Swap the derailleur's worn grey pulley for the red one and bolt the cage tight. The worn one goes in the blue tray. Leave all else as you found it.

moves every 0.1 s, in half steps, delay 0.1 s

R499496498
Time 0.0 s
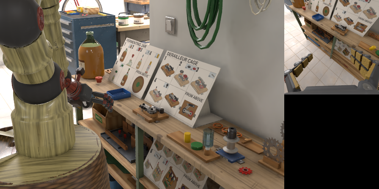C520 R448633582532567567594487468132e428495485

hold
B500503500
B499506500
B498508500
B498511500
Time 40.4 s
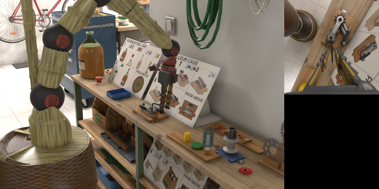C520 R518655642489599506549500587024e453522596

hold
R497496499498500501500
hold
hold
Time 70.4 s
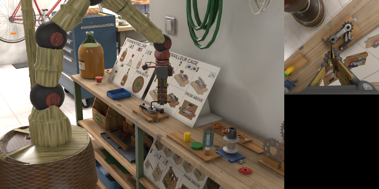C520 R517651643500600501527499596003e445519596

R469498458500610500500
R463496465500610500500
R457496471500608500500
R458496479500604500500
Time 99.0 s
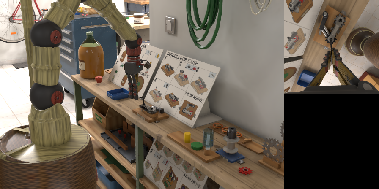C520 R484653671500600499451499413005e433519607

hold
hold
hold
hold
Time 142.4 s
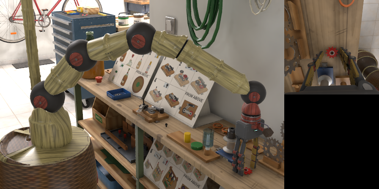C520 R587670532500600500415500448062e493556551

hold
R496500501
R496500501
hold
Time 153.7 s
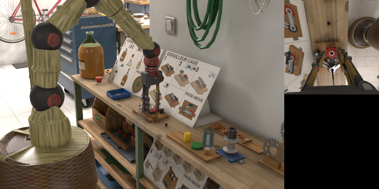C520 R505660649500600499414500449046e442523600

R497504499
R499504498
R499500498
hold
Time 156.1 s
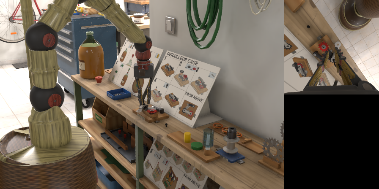C520 R495653654502600504401501515022e433518596

R479506506504536500500
R490504502503522501500
hold
hold
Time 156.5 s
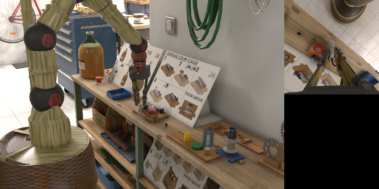C520 R492654655502600505405500532022e432518596

hold
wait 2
R498508501
R499520503500498500500
R499524503
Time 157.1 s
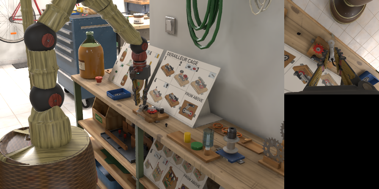C520 R492655655502600505405500532022e433519597

R500518500
R497508499
hold
hold
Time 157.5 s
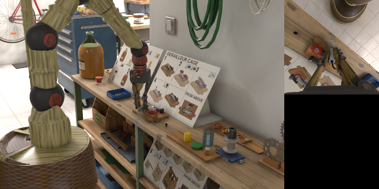C520 R492659656502600505405500531022e434520598

R499496496500500500478
hold
Re512494515
R499498498
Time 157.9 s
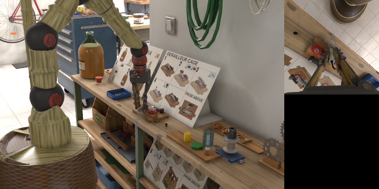C520 R492659656501600505405500531020e434520598

hold
hold
hold
hold
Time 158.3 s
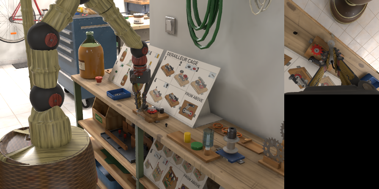C520 R492659656502600505405500531011e435519599

hold
hold
hold
hold
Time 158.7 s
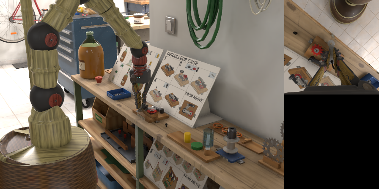C520 R492659656502600505405500531011e435519599

R499496498496494500500
R501494497492488501500
R506492498488480502500
R508492499486474503500
R510492498488468502500
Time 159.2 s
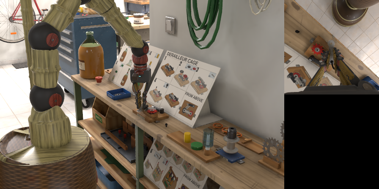C520 R493658656500600499402500522011e437520601

R510494498492466501500
R512496498496462500500
R512496498499462498500
R511496500500460500500
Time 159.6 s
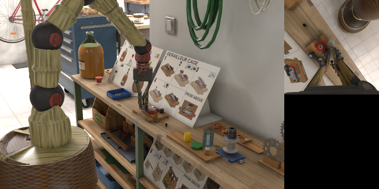C520 R495658656500600495400500497011e438521603

R511496500498462501500
R511496502497460499500
R510496503499462498500
R510496503499462498500
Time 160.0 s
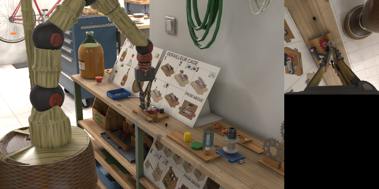C520 R498658656501600495404500471011e439522604

R508496504500464500500
R505496502500472500500
R503496501499480498500
hold
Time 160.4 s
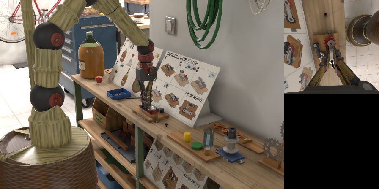C520 R500658657502600495413500451011e440522604

hold
hold
R497496497500500500500
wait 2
R499496496
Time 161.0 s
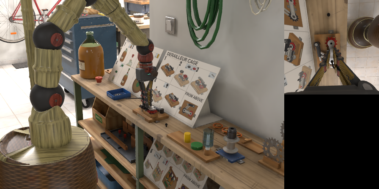C520 R500658657503600496414500448011e439522604

hold
R500498496503500501500
R500498494505500502500
R500500494506500504500
R499500496506500504500
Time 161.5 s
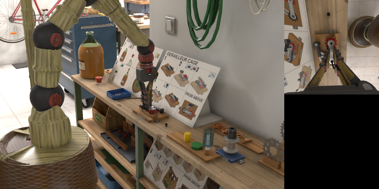C520 R500658657502600498414501448011e440522603

hold
hold
hold
hold
hold
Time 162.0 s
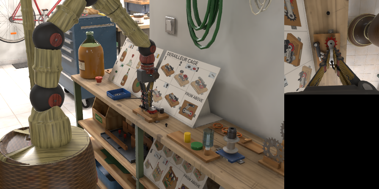C520 R500658657500600500414500448011e440522602

R499496498500500500511
hold
hold
hold
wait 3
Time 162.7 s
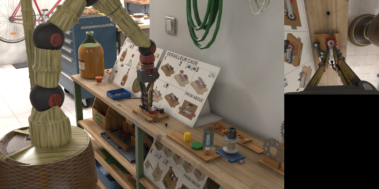C520 R500658657500600500414500448022e440522602

hold
R499488496
R497470497
R500458494500512500500
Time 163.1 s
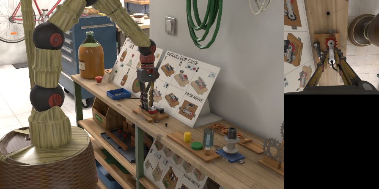C520 R500656657500600500414500448022e440521602

R506460487500530500500
R512472481502548499500
R516482475502558499500
R517488472502562499500
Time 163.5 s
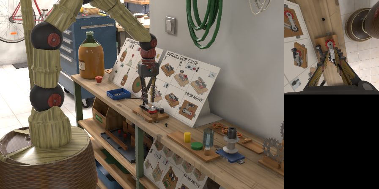C520 R502651654500600501403500474022e438519598

R520490469502562499500
R520492469501562497500
R519494470501562497500
R519496470502562499500
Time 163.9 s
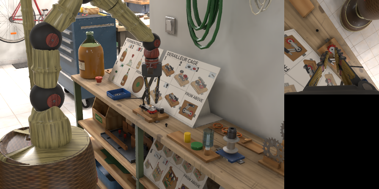C520 R507650648502600501402501518022e438518596

R519496470502562499500
R520496467502562499500
R518496468500562500500
R518496468500562500497
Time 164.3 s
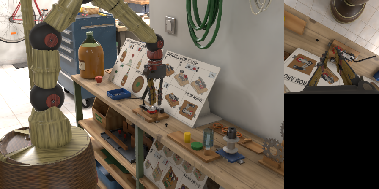C520 R511650642502600502418501557022e439518593

R519496470500562500500
R519498470502562499500
R519498470502562499500
R519498470500562500496
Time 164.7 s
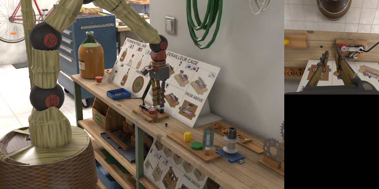C520 R515650636502600502450500587019e441518591

R519498470500562500500
R519502470500560500500
R518504468500560500500
R519508470501562502500
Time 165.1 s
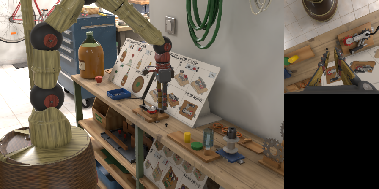C520 R519651631502600501490500600018e443519590

R517512472501562502500
R514518475500562500500
R511524479500562500500
R508528482500560500500
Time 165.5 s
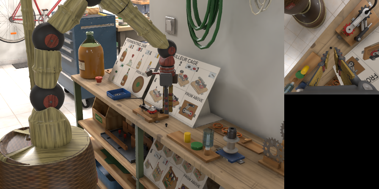C520 R522655626501600500533500594018e447521590

R506530487500558500500
R504530492500548500500
R500528496500532500500
R499520496500516500500
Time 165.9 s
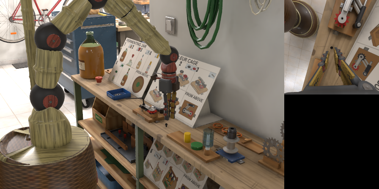C520 R523661624500600500562501578018e451524591

hold
hold
hold
hold
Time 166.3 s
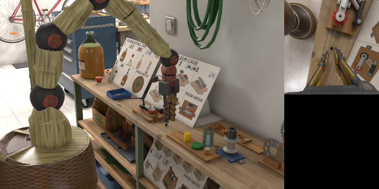C520 R523663624500600500564500577018e452524591

R499498498
Re509496507
hold
hold
hold
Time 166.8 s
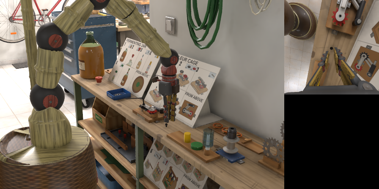C520 R523663624500600500564500577018e452524591

R494506502502502499500
R491514505
R491516503
R496512501
R497510499
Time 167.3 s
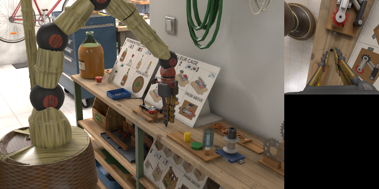C520 R522666625500600500565500576018e453525592

R497508499
R499504498
hold
R499496498
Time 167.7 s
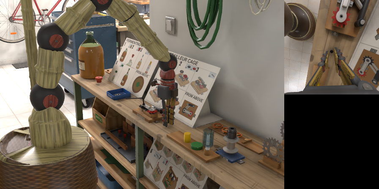C520 R522668625500600500565500576018e454525593

R497496499499500498482
hold
R499496498500500500500
R499496498
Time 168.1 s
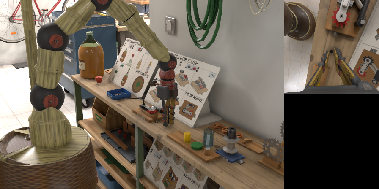C520 R522668625501600500565500576016e453525593

hold
hold
hold
hold
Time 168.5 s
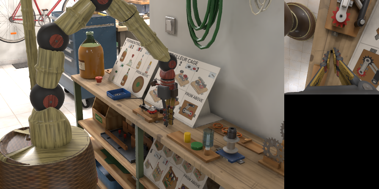C520 R522668625500600500565500576008e454525593

hold
hold
hold
hold
